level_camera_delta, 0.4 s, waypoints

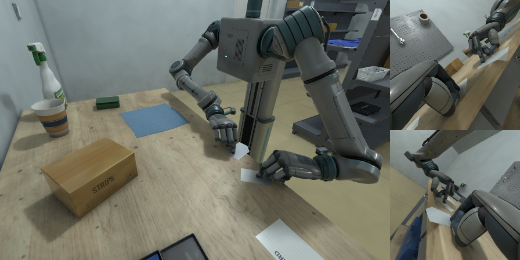R 129 377 494, 17 77 -62, 18 -64 -75, 0, tips 22 45 80, 17 51 120, 6 36 87, -9 31 78, -19 32 71. L 190 378 386, -64 77 7, 76 64 -10, 0, tips 21 -45 80, 18 -51 120, 6 -36 86, -9 -31 78, -20 -32 71. Camera 383, 2 52 85, 100 -3 0

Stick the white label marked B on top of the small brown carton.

R500502499500500500500t500500500i500497499m500500501r500500500l500500500 L527504511501503499500t500499501i502511496m500500500r500500500l500500501
